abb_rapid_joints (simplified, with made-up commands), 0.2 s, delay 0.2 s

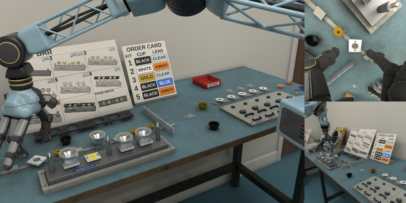R joints -41 72 42 51 -41 68 -67, 538 764 869, -3 1 -100, -78 63 3, 67, tips 0 -52 176, 30 125 157, 0 38 178, -30 125 157. Torso joints 524. Base. Camera -289 663 1308, 88 -28 -39, -32 -95 -4
MoveAbsJ [-41.2,72.2,41.7,51.5,-40.9,68.1,-66.7], v10, fine, tool0;
g_MoveTo 67.3;
Set_thumb [0.0,-52.4,175.8];
Set_index [30.3,124.7,156.7];
Set_middle [0.0,38.2,178.1];
Set_ring [-30.3,124.8,156.9];
Set_torso [524.0];
Set_base [0.0,0.0,0.0];

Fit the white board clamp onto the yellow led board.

MoveAbsJ [-41.4,73.2,41.2,51.7,-41.2,66.6,-66.6], v30, fine, tool0;
g_MoveTo 55.7;
Set_thumb [0.0,-45.1,175.4];
Set_index [30.3,121.7,159.7];
Set_middle [0.0,31.3,177.1];
Set_ring [-30.3,123.4,158.4];
Set_base [-0.1,0.1,0.0];
